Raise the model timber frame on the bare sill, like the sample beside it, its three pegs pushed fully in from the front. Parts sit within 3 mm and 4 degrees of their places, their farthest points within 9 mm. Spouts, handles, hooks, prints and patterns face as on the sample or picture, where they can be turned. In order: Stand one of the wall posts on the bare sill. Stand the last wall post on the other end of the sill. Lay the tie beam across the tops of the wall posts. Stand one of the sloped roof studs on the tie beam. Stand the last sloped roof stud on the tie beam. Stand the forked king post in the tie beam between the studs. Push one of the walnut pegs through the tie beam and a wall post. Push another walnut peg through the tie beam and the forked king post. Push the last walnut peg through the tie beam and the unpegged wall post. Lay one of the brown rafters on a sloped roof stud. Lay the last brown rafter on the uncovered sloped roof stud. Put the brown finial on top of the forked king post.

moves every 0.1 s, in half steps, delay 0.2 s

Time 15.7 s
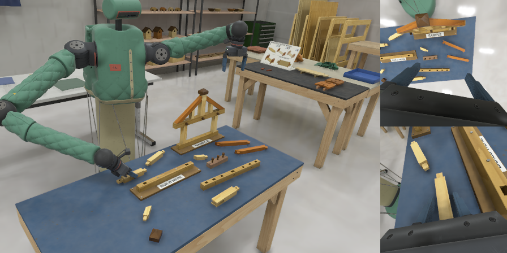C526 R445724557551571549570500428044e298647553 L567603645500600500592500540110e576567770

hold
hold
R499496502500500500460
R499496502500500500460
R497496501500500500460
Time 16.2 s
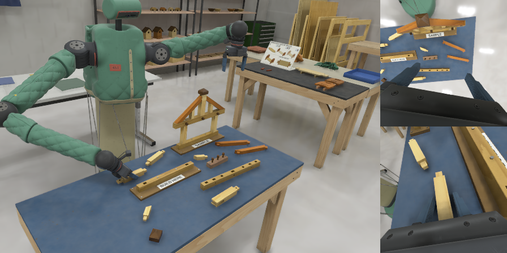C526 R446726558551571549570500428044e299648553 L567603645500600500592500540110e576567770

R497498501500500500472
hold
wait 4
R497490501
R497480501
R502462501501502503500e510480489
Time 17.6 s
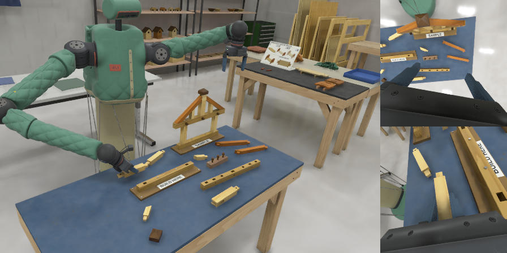C526 R448716559547572550567507426027e301642550 L567603645500600500592500540110e576567770

R548454519516520546500
R550458520516522546500e606452470
R553462523514522545500
R556464522511522546500
R560466523507522547500
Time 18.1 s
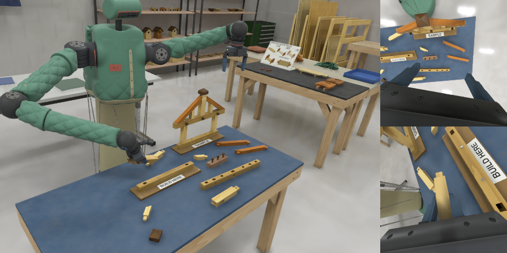C526 R460703563527579555544541420027e322629542 L567603645500600500592500540110e576567770

R560468523505524546500
R562470524503524546500
R562472524502524547500
R562472524500522547500e632458510 L495496502
R560476523499522546500e627462517
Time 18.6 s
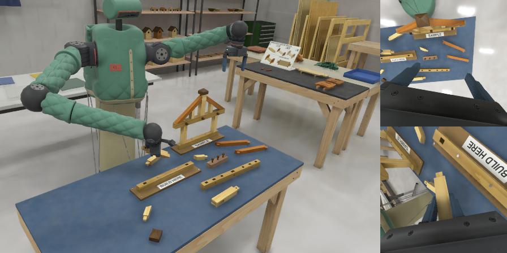C526 R476695569505582558505557418027e350617538 L567603645500600500592500540110e576566770

R562476522494524547500
R560482521492524548500
R558484522492524548500
R554490521490524547500
R553496519485522548500
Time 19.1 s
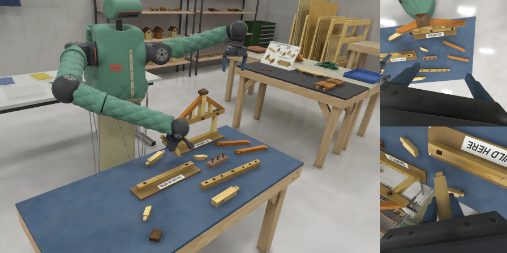C526 R493690574482580557464548420027e381607542 L567603645500600500592500540110e576566770

R551500518483522547500
R543508517483520543500
R535518515484518539500
R524528511487512530500
R515532505491508520500
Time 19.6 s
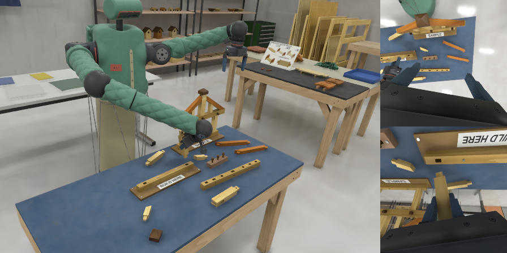C526 R507690578460574554433517427027e409603554 L567603645500600500592500540110e576566770

R507528505494504511500
R501520503
hold
R496500501
hold
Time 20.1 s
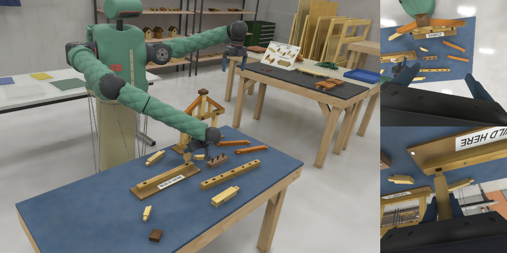C526 R511697580452571551427500431027e420608561 L567603645500600500592500540110e576565770

hold
hold
R499500502
R500504500498502499500
R498506499
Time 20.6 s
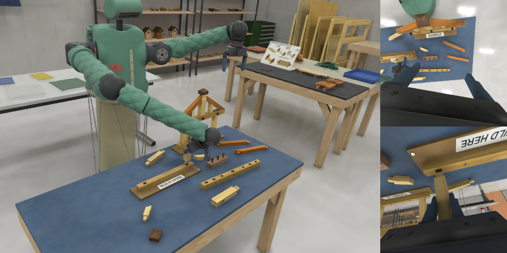C526 R511698580452571551427500431027e420608561 L567603645500600500592500540110e576565770

R498508499
R497508501
R497508501
R497510501
R497510503
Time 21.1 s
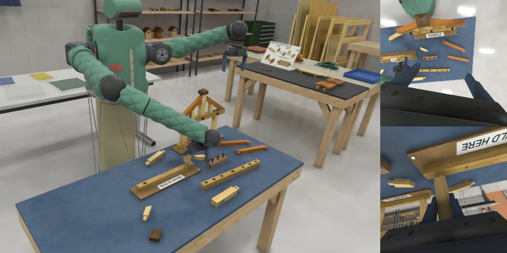C526 R511700580452571551427500432027e421610561 L567603645500600500592500540110e576565770

R497510503
R497510503e520516516
R495512502
R497510501
R496510501
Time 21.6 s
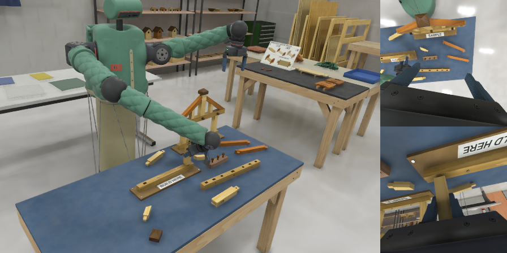C526 R511703580452571551427500432027e421611562 L567603645500600500592500540110e576565770

R495508502
R495508502
R494512504
R494514504
R497496501
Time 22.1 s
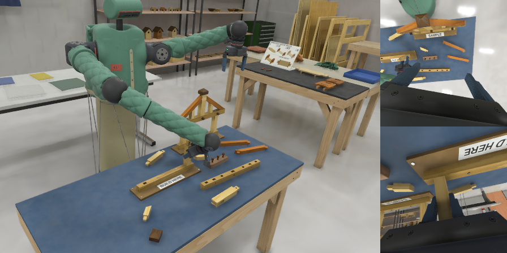C526 R512705580452571551427500432027e422612562 L567603645500600500592500540110e576565770

hold
hold
hold
hold
hold
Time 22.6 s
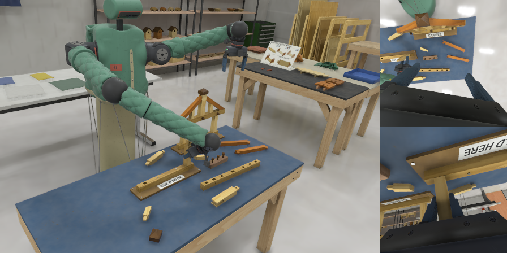C526 R512705580452571551427500432027e422613562 L567603645500600500592500540110e576565770

R496498501500500500510
R496498501500500500509
hold
R497496501
hold
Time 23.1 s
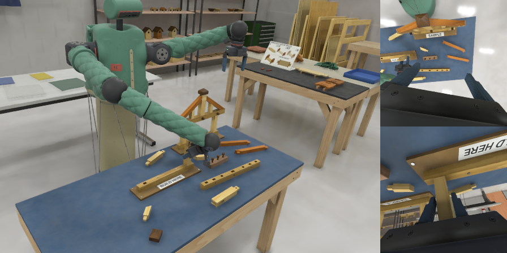C526 R511705580452571551427500432037e422612562 L567603645500600500592500540110e576565770

R503490497
R510484489
R519472477
R525462466500500500508
R524452455501496496500
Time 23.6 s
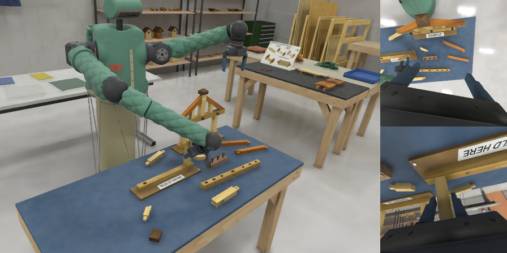C526 R513703578452571551427500432036e423612563 L567603645500600500592500540110e576565770

R513448450503492492500
R488448443503486484500
R463454442504480478500
R441462445504472472500
R426470453505466468500
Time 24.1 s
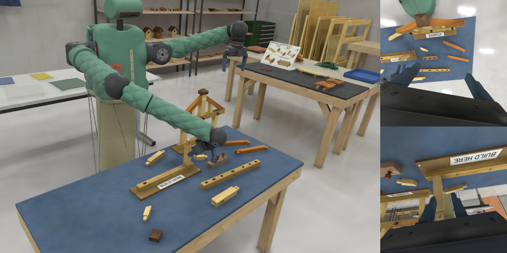C526 R516692565454574549432507427043e424608564 L567603645500600500592500540110e576565770

R420476463506464466500e419468452
R419484476505462468500e417472458
R421488489503460467500e412482461
R421496502503456467500e409492464
R425498510502456469500
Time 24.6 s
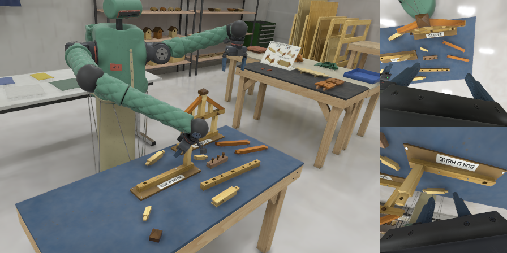C526 R499686555462583540459524412044e401596550 L567603645500600500592500540110e576565770

R427502521501454468500
R432508529500454470500
R435510534499454472500
R439514542499452474500
R447514549496452475500
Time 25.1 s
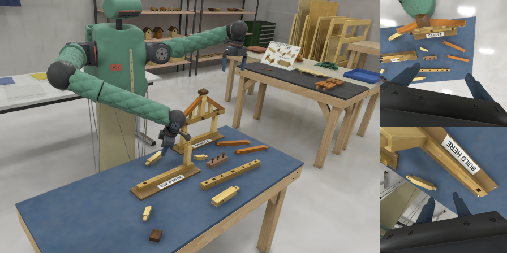C526 R478687560474593527511530405044e375593541 L567603645500600500592500540110e576566770

R455518556496452475500
R460522564493452476500e470506496
R470528572493452478500
R482528576491454482500
R490536581491454484500
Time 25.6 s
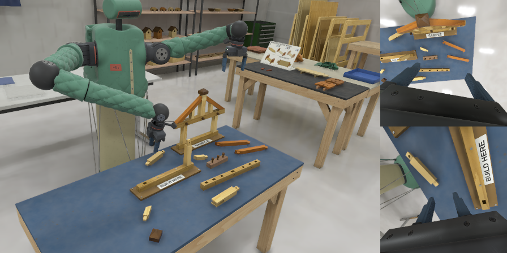C526 R467693574487598514556518419044e359593538 L567603645500600500592500540110e576566770

R498542584490456486500
R502552579492462487500
R505558565493470489500e549534506
R502560547494480494500
R503552529497488497500
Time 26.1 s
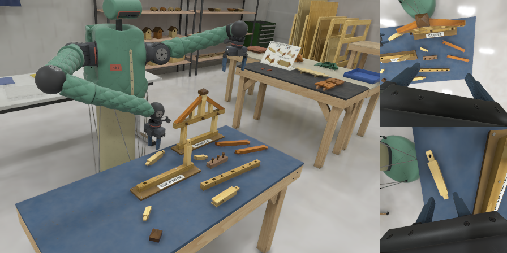C526 R466703592496600503582505443044e364598539 L567603645500600500592500540110e576566770

R499540515499494497500
R498522506
R497508501
hold
hold
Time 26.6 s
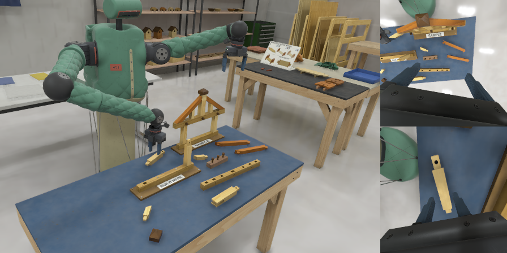C526 R467716599500600500588500452044e370605540 L567603645500600500592500540110e576566770

R497498501
R497506501
R497516501
R497530501
R498540499
R500542500
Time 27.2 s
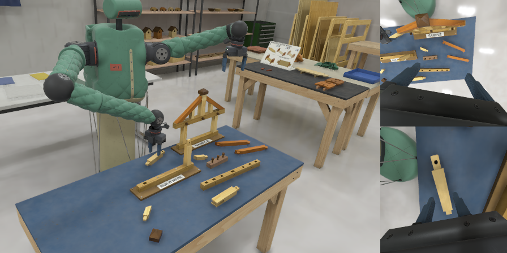C526 R467717599500600500588500452044e370606540 L567603645500600500592500540110e576566770

R500534500
R497524501
R497514501
R497504501
hold
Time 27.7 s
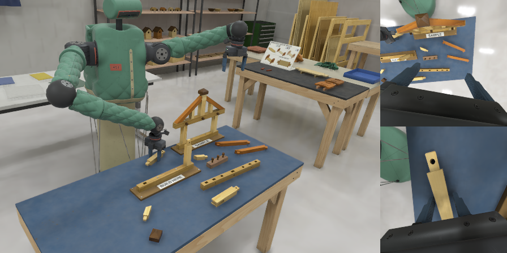C526 R467727599500600500588501452044e372613540 L567603645500600500592500540110e576566770

R497496501500500500460
R497498501500500500460
R498498499498500499465
hold
hold
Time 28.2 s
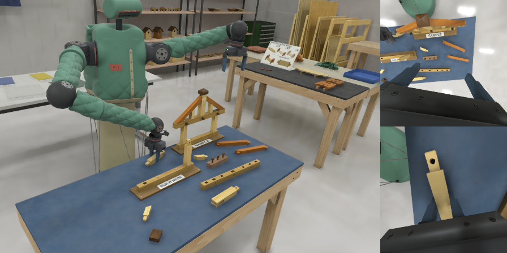C526 R467728599499600500588501452028e372614541 L567603645500600500592500540110e576566770

R497498501
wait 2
R497490501500500500500e508492501
R498478499502500501500
R499460497508502496500
R498448493515504493500
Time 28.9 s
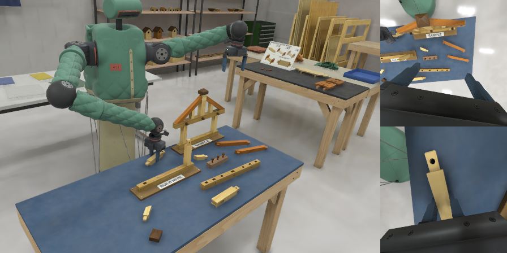C526 R467728599500600500588500452027e372613540 L567603645500600500592500540110e576566770

R498448487526506486500
R500454481537508479500
R499464472543512473500
R501470466545514467500
R503474463544518465500
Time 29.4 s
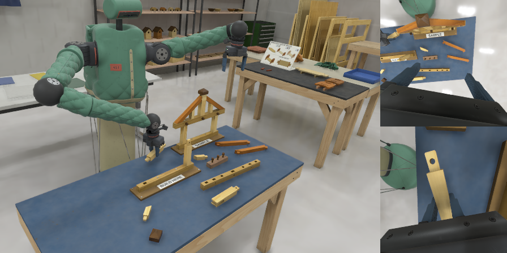C526 R467717597509598517586501449027e357612538 L567603645500600500592500540110e576566770

R504474459543524462500 L499498504
R503472456541528461500e393582526
R503472450537530462500e401584533
R504470446533532461500e408588540
R503472444528536461500
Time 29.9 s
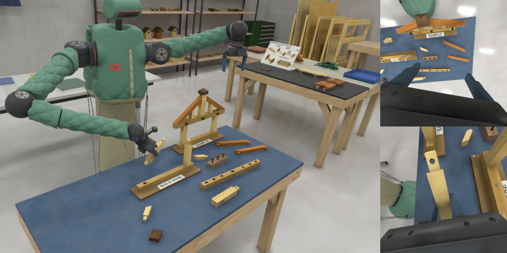C526 R468710587543577547575498434027e325630541 L567603645500600500592500540110e576566770

R502470441524540462500
R500470439521542463500
R499470436519546464500
R499472436516548465500
R499472436513550469500
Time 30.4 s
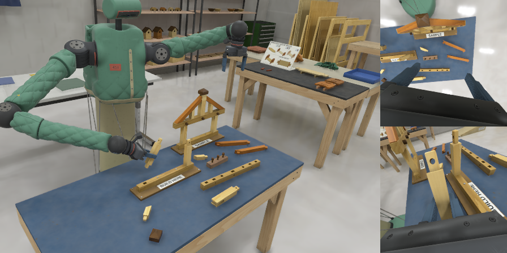C526 R469702571579545542549496413027e302650553 L567603645500600500592500540110e576567770

R497474437511552470500
R497472437507554473500
R497474437504556476500
R496472439503556480500e510490489
R493476442502558482500e519494488
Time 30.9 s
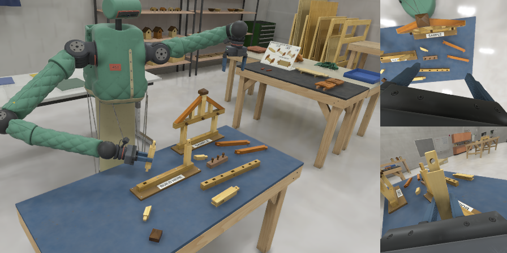C526 R469697556598520509510498400027e291663564 L567603645500600500592500540110e576567770

R491482446499560485500
R490482450498560489500
R490490456496556492500
R489498460495552496500
R491508471496544499500
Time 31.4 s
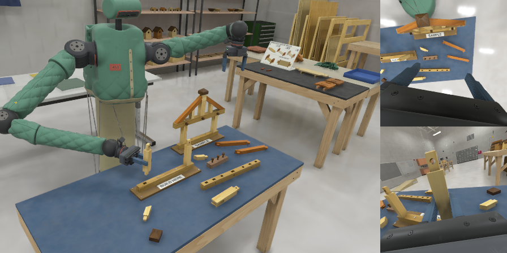C526 R467691538589503455455502411027e294662562 L567603645500600500592500540110e576566770

R494518481498532499500
R497520490499518497500
R499516497499508497500
R499508502
hold
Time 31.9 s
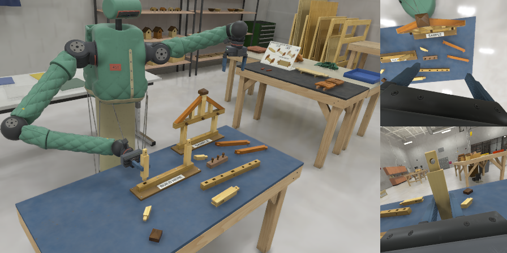C526 R465695530569501428428500431027e302671563 L567603645500600500592500540110e576566770

hold
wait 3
R499496502
hold
hold
hold
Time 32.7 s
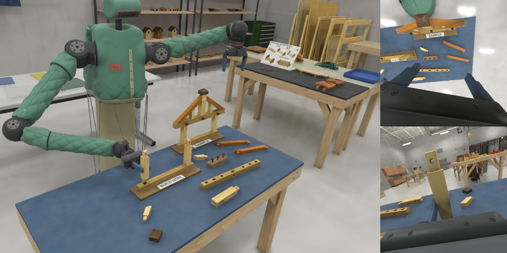C526 R465696530568500427427501432027e303672564 L567603645500600500592500540110e576566770

R497500501
R497502501e510500495
R499506504498500499500e510500495
R499504504e509504499
R499506504
R497508503
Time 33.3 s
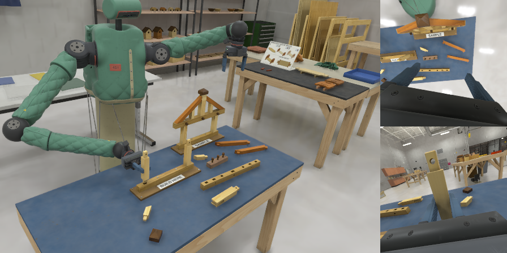C526 R465697531569500427427500431027e304672563 L567603645500600500592500540110e576566770

R497508501
R497508501
R497510501
R497510501
R497510501500500500500
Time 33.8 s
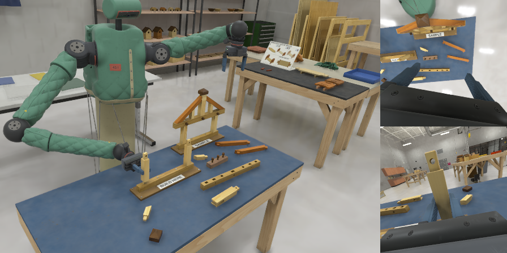C526 R465700531568500427427500432027e304674564 L567603645500600500592500540110e576566770

R497510501
R498512499
R498510499
R497508501
R497508501
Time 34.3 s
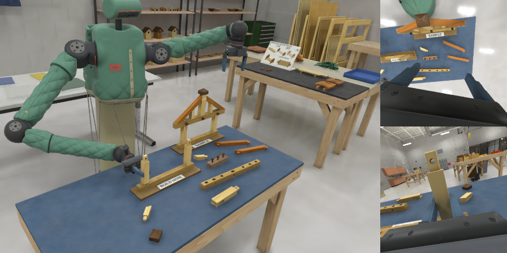C526 R465703531568500427427500432027e304675565 L567603645500600500592500540110e576566770

R497508501
R497510501
R497514501
R496518501
R498498499
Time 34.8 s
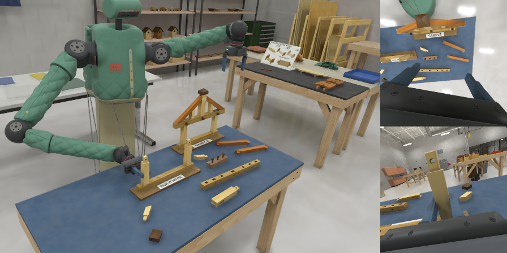C526 R465704531568499427427500432027e304676566 L567603645500600500592500540110e576566770

hold
R498498499500500500500
R497498501
hold
hold
